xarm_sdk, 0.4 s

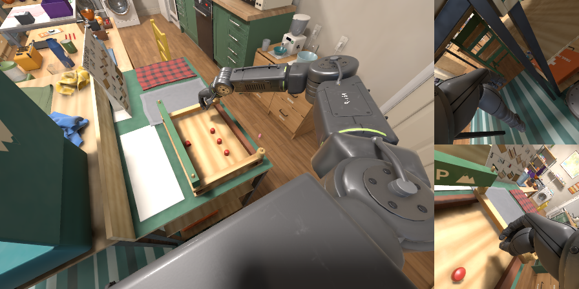R 616 -240 944, 3 1 -100, 94 33 3, 1, tips 12 34 104, 21 47 106, 5 47 105, -8 34 52, -18 34 46. L 141 320 720, 0 0 -100, -100 0 0, 81, tips 13 10 103, 18 -89 104, 3 -90 105, -11 -90 102, -24 -88 86. Base. Camera 115 -33 1434, 50 -26 -83, -47 -88 0
right.set_servo_cartesian([615.7, -239.7, 944.5, 178.2, 0.0, 109.1])
right.set_gripper_position(8)
right.move_thumb(12.5, 33.7, 103.8)
right.move_index(20.9, 47.4, 105.8)
right.move_middle(4.6, 46.7, 105.5)
right.move_ring(-8.0, 34.5, 51.7)
right.move_little(-18.0, 33.6, 46.4)
left.set_servo_cartesian([140.9, 319.8, 719.7, 179.8, 0.1, -90.0])
left.set_gripper_position(850)
left.move_thumb(12.7, 10.3, 103.3)
left.move_index(17.7, -89.0, 104.3)
left.move_middle(3.3, -89.5, 105.3)
left.move_ring(-10.6, -90.1, 102.1)
left.move_little(-23.7, -87.9, 85.7)
base.move(0.0, 0.0, 0.0)

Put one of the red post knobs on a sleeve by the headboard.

right.set_servo_cartesian([588.5, -239.7, 933.4, 178.2, 0.0, 109.1])
right.set_gripper_position(405)
right.move_thumb(11.8, 13.3, 104.5)
right.move_index(20.5, 64.4, 105.6)
right.move_middle(4.5, 64.5, 105.9)
right.move_ring(-7.9, 33.5, 54.8)
right.move_little(-18.1, 32.6, 49.9)
left.set_servo_cartesian([140.8, 319.7, 719.7, 179.9, 0.0, -90.0])
